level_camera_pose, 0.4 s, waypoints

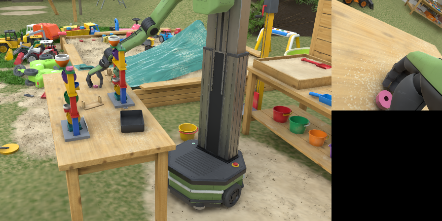R -422 760 2012, 0 100 0, -99 0 14, 46, tips 15 16 124, 21 77 126, 4 77 126, -12 77 122. Base. Camera 776, 1 42 91, 100 -1 0
R394690753500600500401500514046t500500500i500500500m500500500r500500500 B500500500

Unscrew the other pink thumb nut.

R394688753500600500401500514046t500501501
